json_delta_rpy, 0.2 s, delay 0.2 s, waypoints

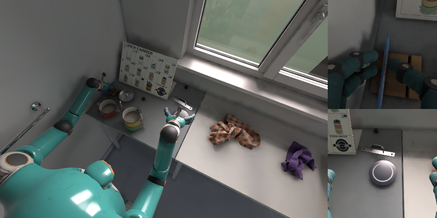R 579 -189 261, 81 9 -58, 11 -99 1, 126, tips 0 -75 145, 12 74 146, -12 74 147. L 678 397 55, 58 18 -79, 14 -98 -13, 13, tips 0 16 145, 12 -14 146, -12 -14 146. Base. Camera 137 -285 997, 49 21 -85, 44 -90 4

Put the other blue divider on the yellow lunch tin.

{"right": {"position": {"x": -0.3, "y": 0.2, "z": 0.3}, "thumb": {"thumb_x": 0.0, "thumb_y": 0.1, "thumb_z": 0.1}, "index": {"index_x": 0.0, "index_y": -0.1, "index_z": 0.1}, "middle": {"middle_x": 0.0, "middle_y": -0.1, "middle_z": 0.1}}, "left": {"position": {"x": 0.0, "y": 0.0, "z": -12.0}, "rotation": {"roll": 0.0, "pitch": -0.1, "yaw": 0.0}, "grip": 0.09, "thumb": {"thumb_x": 0.0, "thumb_y": 0.1, "thumb_z": 0.0}, "index": {"index_x": 0.0, "index_y": 0.5, "index_z": -0.1}, "middle": {"middle_x": 0.0, "middle_y": 0.5, "middle_z": 0.0}}, "base": {"forward": -0.2, "left": -0.3, "turn_left": 0.0}}
